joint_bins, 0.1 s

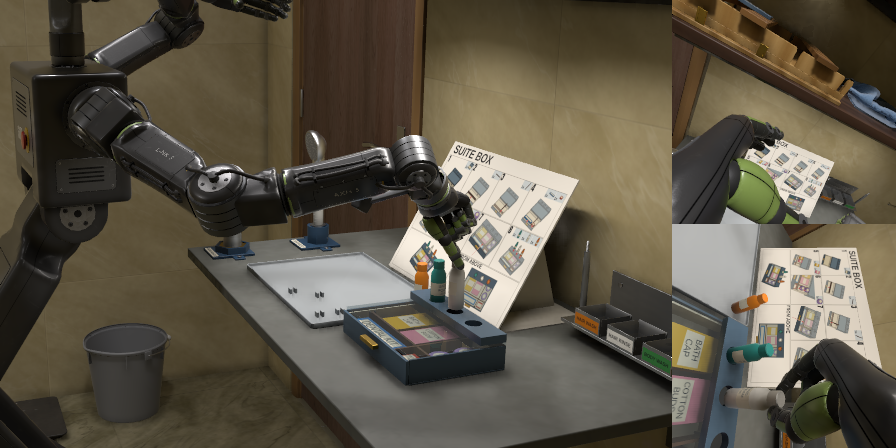R joints 43 67 -15 58 95 -75 -91, 518 -598 156, 40 -23 -89, 54 84 3, 6, tips 15 31 124, 16 59 125, 6 45 63, -10 42 56, -22 41 51. L joints 114 12 -56 114 58 -92 143, 369 -123 549, 29 -87 -39, -95 -31 -2, 96, tips 15 12 123, 21 -106 124, 4 -106 125, -13 -107 122, -28 -104 102. Torso joints 444. Camera -328 -1829 598, 44 86 -25, 89 -45 2

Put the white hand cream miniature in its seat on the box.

128 128 128 127 128 128 128 0 128 128 128 128 128 128 128 128 128 128 128 128 128 128 128 128 128 128 128 128 128 128 255 128 128 128 128 128 128 128 128 128 128 128 128 128 128 128 128
